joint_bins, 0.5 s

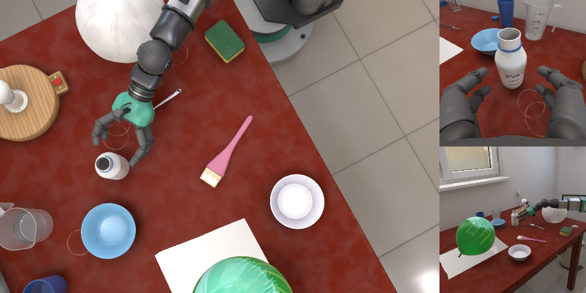R joints -32 64 45 0 -32 91, 723 427 839, 72 45 -53, 53 -85 0, 84, tips 18 -50 147, 18 50 147, -18 50 147, -18 -50 147. Torso joints 640. Camera 563 642 1823, -6 -10 -99, -88 47 0

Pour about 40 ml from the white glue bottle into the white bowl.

127 143 144 127 128 129 153 128 130 128 128 126 128 128 126 128 128 130 128 128
